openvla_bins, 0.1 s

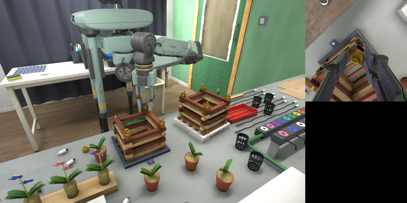R -29 12 701, 1 89 46, 98 9 -19, 32. Base. Camera 471, -1 -89 -46

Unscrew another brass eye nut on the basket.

128 128 128 129 129 128 38 128 128 128
